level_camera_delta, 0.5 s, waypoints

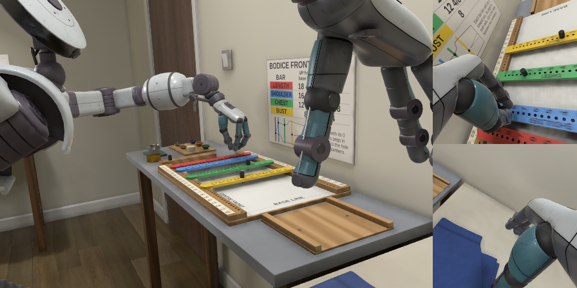R 141 95 347, 0 100 0, 93 0 36, 119, tips 21 -14 152, 30 130 154, 6 130 155. L 46 291 1348, 0 100 0, -87 0 50, 2, tips 21 -47 153, 30 -68 155, 5 -70 154. Camera 363, -1 20 98, 100 6 0

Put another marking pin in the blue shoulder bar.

R500500500500500500500t500500500i500500500 L505502494500500499498t501494498i500505498m501503499
